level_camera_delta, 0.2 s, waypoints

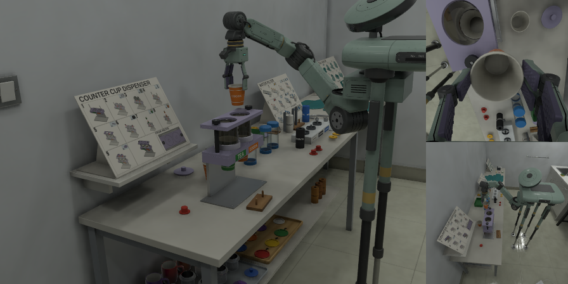R 82 287 1680, 1 100 0, -73 0 68, 68. Base. Camera 682, -1 29 96, 100 4 0

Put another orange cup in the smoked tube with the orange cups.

R488499449500499501499 B500500500
